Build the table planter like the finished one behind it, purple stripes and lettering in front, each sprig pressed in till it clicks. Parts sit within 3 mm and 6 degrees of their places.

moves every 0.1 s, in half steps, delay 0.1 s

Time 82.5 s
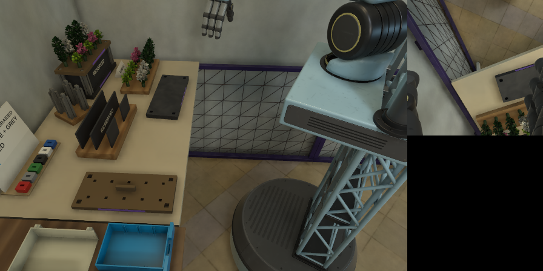C545 R520616533500600500450500413152t500408676i530590678m500590678r470590678e576464475

hold
Ri500503499r500503499
Ri500513494r500513494
Ri500520490r500520490
Ri500528483r500528483
Ri500522485r500522485
Ri500512491r500512491
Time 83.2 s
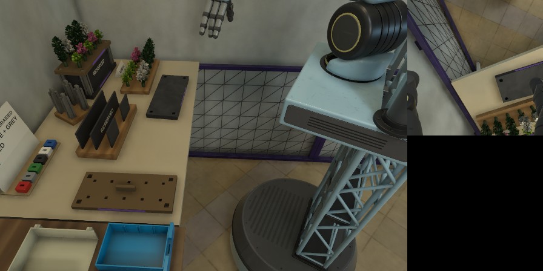C545 R520616533500600500450500413152t500407676i530615665m500590678r470615665e576464475

Ri500506494r500506494
hold
hold
R500498500t500504500m500497500
R500496500t500507500m500493500
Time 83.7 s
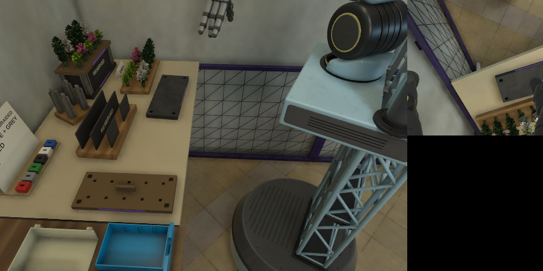C545 R520616533500600500450500413152t500407676i530619662m500590678r470619662e576464475

Rt500510500m500490500
Rt500511500m500490500
Rt500510499m500490499
Rt500508499m500490499
Rt500506499m500489499
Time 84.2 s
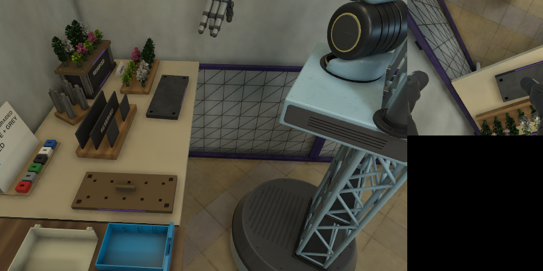C545 R520616533500600500450500413129t500422676i530619662m500575678r470619662e576464475

Rt500506500m500489500 B504500500
Rt500507500m500489500 B517500500
Rt500508500m500489500 B532500500
Rt500508500m500489500 B542500500
Rt500509500m500489500 B541500500
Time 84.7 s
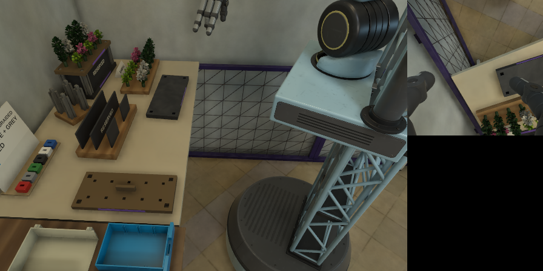C545 R512616537500600500450500413103t500431676i530619662m500558678r470619662e570464478

Rt500509500m500488500 B532500499
Rt500509500m500488500 B516500499
Rt500509500m500488500
Rt500509500m500488500
Rt500509500m500488500
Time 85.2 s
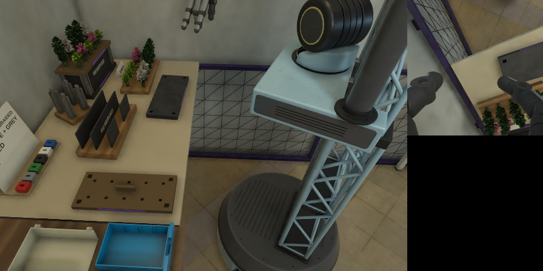C545 R503615543500600500450500413074t500443676i530619662m500541678r470619662e558464485

Rt500509500m500488500
Rt500510500m500496500
Rt500511500m500496500
Rt500512500m500497500
Rt500512500
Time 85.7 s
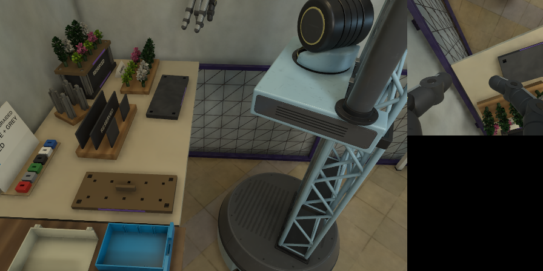C545 R502616543500600500450500413050t500456676i530619662m500529678r470619662e559464485

Rt500512500
R497500499t500505499i500505496m500492499r500505496
R479504487i500506495m500500501r500506495
R455508472t500502500
R428512455t500504500
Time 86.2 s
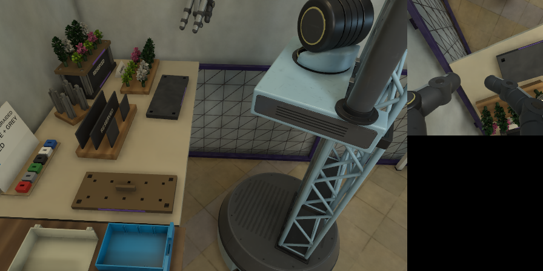C545 R500616541500600500450500413034t500467676i530623659m500524678r470623659e558464485

R411516445m500502500
R404518441498502501500
R404518441
R404516441
R404516441
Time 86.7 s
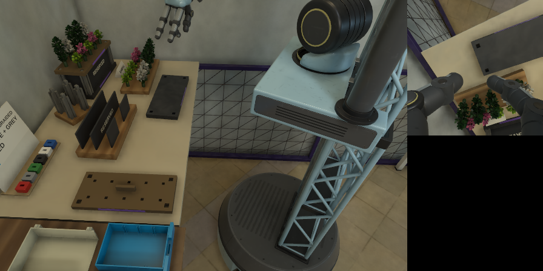C545 R476620527500600499449499414033t500471676i530625657m500527678r470625657e545468484

R404516441
R404518441499500503500
R404518441
R405518443
R405516443
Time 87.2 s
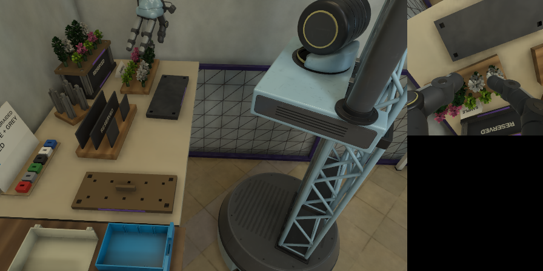C545 R450625511500600499449499414033t500471676i530625657m500527678r470625657e528474482

R406516441498502501500
R406516441
R405518443
R405518443
R404518441499500503500
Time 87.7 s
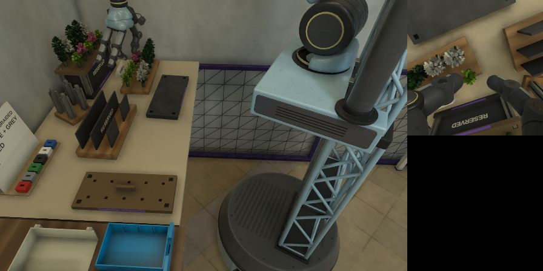C545 R424630496500600498448498414033t500471676i530625657m500527678r470625657e511484477

R406516441
R405516443
R405516443501502502500
R404518441499502503500
R406520441
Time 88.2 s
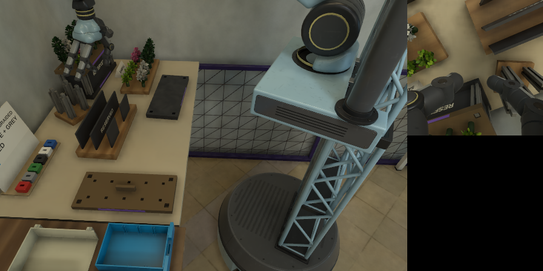C545 R399634481500600498447498415033t500471676i530625657m500527678r470625657e494497471

R411522445
R426524456
R446524467
R473514483
hold
